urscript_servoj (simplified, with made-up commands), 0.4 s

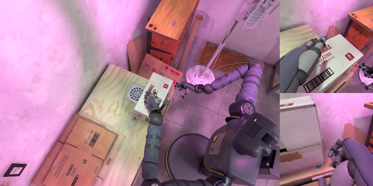R joints 105 94 -145 135 -17 -36 147, 430 -296 866, 44 55 -72, 85 -52 12, 33, tips 16 14 111, 16 80 113, 6 43 74, -10 40 66, -22 39 60. L joints 109 26 -100 101 99 -38 72, 499 -96 1072, -34 -58 -74, -93 35 14, 30, tips 55 -104 75, 26 -144 97, 5 -153 102, -18 -145 98, -40 -123 85. Torso joints 649. Base. Camera 438 310 2161, 17 -34 -93, -89 -45 0
right: servoj([1.8253, 1.6425, -2.5328, 2.3642, -0.2908, -0.6351, 2.5667])
right: rq_move(167)
right: set_thumb([0.016, 0.014, 0.111])
right: set_index([0.016, 0.080, 0.113])
right: set_middle([0.006, 0.043, 0.074])
right: set_ring([-0.010, 0.040, 0.066])
right: set_little([-0.022, 0.039, 0.060])
left: servoj([1.8973, 0.4582, -1.7531, 1.7628, 1.7333, -0.6687, 1.2617])
left: rq_move(176)
left: set_thumb([0.055, -0.104, 0.075])
left: set_index([0.026, -0.144, 0.097])
left: set_middle([0.005, -0.153, 0.102])
left: set_ring([-0.018, -0.145, 0.098])
left: set_little([-0.040, -0.123, 0.085])
set_torso([0.649])
set_base([0.000, 0.000, 0.0000])

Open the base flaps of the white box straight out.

right: servoj([1.4228, 1.4174, -2.4053, 2.3246, -0.8113, -1.0924, 2.8057])
right: rq_move(202)
right: set_thumb([0.017, 0.022, 0.106])
right: set_index([0.017, 0.072, 0.107])
right: set_ring([-0.010, 0.040, 0.067])
right: set_little([-0.021, 0.039, 0.060])
left: servoj([1.8318, 0.3609, -1.7646, 1.6888, 1.6359, -0.5537, 1.0239])
left: rq_move(177)
left: set_thumb([0.056, -0.104, 0.074])
left: set_index([0.026, -0.143, 0.097])
left: set_little([-0.040, -0.122, 0.086])
set_base([0.000, 0.000, 0.0003])
